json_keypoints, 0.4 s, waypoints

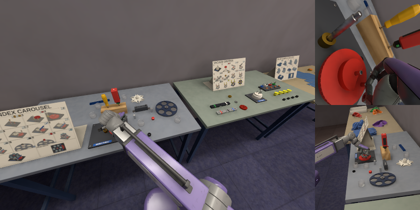R 524 367 36, 5 -37 -93, 95 31 -7, 0, tips 16 42 101, 20 50 101, 7 32 70, -8 29 64, -17 31 57. Base. Camera 38 166 644, 74 -6 -67, -8 -100 0
{"arm": {"points": [517.6, 410.8, 147.1, 514.6, 363.7, 36.3, 533.5, 369.9, 35.0], "thumb": [16.2, 42.1, 101.2], "index": [20.3, 50.4, 100.6], "middle": [7.4, 32.4, 70.1], "ring": [-7.8, 29.0, 63.9], "little": [-17.3, 30.8, 56.7]}, "base": [0.0, 0.0, 0.000]}

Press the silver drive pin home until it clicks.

{"arm": {"points": [517.5, 409.9, 138.7, 514.2, 362.4, 28.1, 533.2, 368.6, 26.7], "thumb": [20.6, 60.6, 89.4], "index": [24.5, 34.6, 88.1], "middle": [7.3, 32.4, 70.6], "ring": [-8.0, 29.1, 62.7], "little": [-17.0, 30.6, 57.1]}}
